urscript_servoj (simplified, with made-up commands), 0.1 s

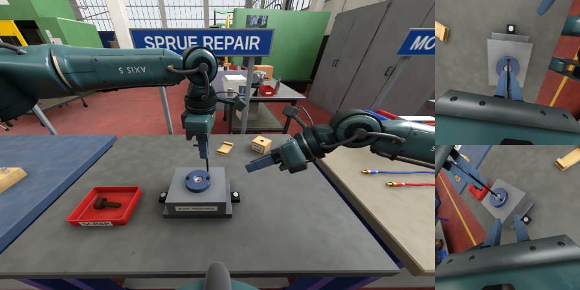R joints 101 65 -93 127 -71 45 12, 400 -94 182, 23 72 -65, 77 -54 -33, 27. L joints 117 20 -98 94 -66 90 -26, 430 36 202, 1 0 -100, -99 14 -1, 4. Torso joints 376. Base. Head 0 34. Camera 118 0 442, 82 0 -57, 0 -100 0
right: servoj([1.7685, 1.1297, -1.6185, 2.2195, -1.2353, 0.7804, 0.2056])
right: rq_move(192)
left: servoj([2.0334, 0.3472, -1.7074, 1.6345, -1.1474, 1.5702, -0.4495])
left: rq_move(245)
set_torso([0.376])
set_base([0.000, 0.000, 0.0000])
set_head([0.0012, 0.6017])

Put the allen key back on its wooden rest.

right: servoj([1.8094, 1.0859, -1.6304, 2.1842, -1.2339, 0.8294, 0.3904])
left: servoj([2.0443, 0.3807, -1.7102, 1.6237, -1.1005, 1.5301, -0.3556])
left: rq_move(255)
set_base([0.000, 0.000, -0.0001])
set_head([0.0030, 0.6001])
